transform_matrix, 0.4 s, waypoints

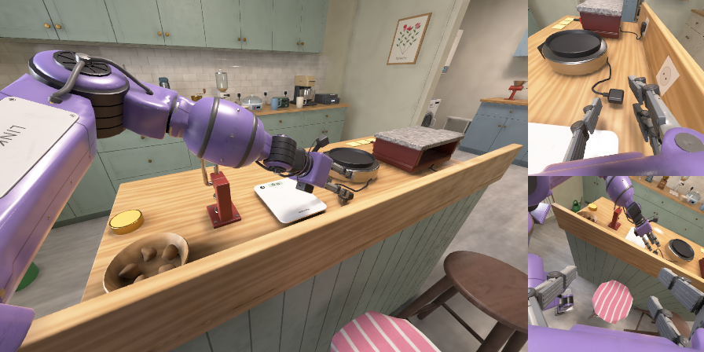R 327 -256 330, 41 66 -63, 87 -48 7, 128. L 759 -17 94, 62 -58 -54, -54 -81 25, 56. Head 19 29. Camera 214 29 390, 83 29 -48, 32 -95 0
right matrix: 0.251 0.874 0.415 0.327 0.579 -0.479 0.659 -0.256 0.775 0.075 -0.627 0.330; gripper: 0.128
left matrix: 0.578 -0.536 0.615 0.759 -0.134 -0.806 -0.577 -0.017 0.805 0.251 -0.538 0.094; gripper: 0.056
head: 0.331 0.500

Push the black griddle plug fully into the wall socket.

right matrix: 0.251 0.875 0.414 0.327 0.579 -0.479 0.660 -0.256 0.776 0.074 -0.626 0.330
left matrix: 0.586 -0.530 0.613 0.766 -0.124 -0.807 -0.578 -0.022 0.801 0.262 -0.538 0.088
head: 0.329 0.500
